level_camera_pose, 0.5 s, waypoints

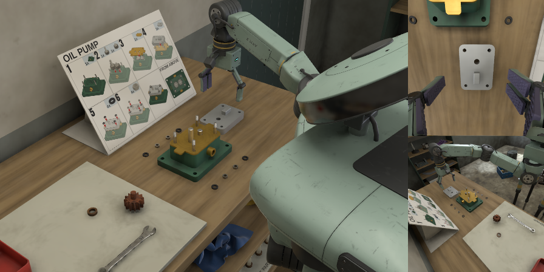R 62 743 1287, 0 100 -1, -82 1 58, 105. Base. Camera 848, 1 57 82, 100 -1 0
R515686572500600499418501558105 B500500500

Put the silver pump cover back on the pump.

R516709573500600500419500558105
